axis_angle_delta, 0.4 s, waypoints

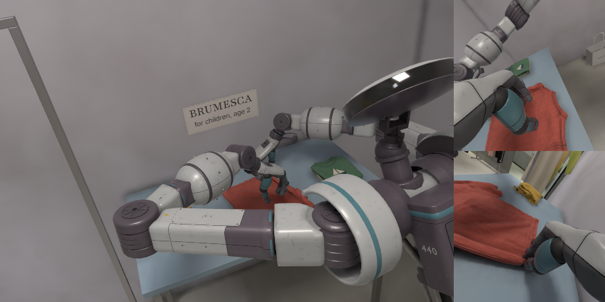R 846 -24 31, 0 1 -100, 11 99 1, 0, tips 19 49 154, 32 63 155, 5 63 154. L 567 94 139, 0 1 -100, -17 99 1, 44, tips 21 -26 153, 30 -90 154, 6 -91 155. Base. Camera -385 609 1030, 80 -30 -53, -42 -90 -13

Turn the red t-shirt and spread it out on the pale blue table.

right position: 0.1 0.0 0.0; thumb: 0.6 3.5 -1.5; index: -0.4 -2.4 -1.1; middle: 0.1 -1.0 -0.5
left position: 0.0 1.2 0.1; rotation: -0.20 0.36 0.91 1.3; gripper: 4.4; thumb: 0.0 0.0 0.0; index: 0.0 0.0 0.0; middle: 0.0 0.0 -0.1
base: 0.0 0.0 0.0
